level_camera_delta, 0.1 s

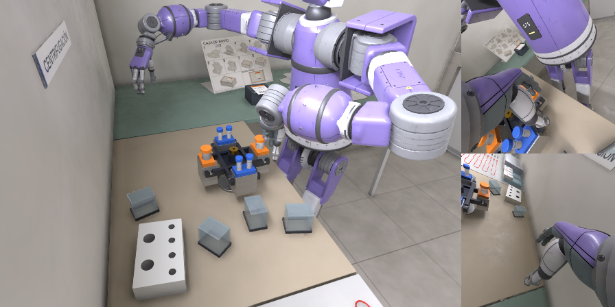R -315 404 1044, 0 100 0, -27 0 -96, 81, tips 15 -1 125, 24 95 126, 6 95 125, -10 40 66. L 132 477 721, 3 100 0, -10 0 -100, 60, tips 15 -10 125, 24 -84 125, 6 -84 126, -10 -40 64. Base. Camera 657, 0 56 83, 100 0 0

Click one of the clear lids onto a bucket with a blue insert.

R500500500t500500500i500500500m500500500r500500500 L519522454500496501501t500500500i500500500m500500500r500500501 B500500500
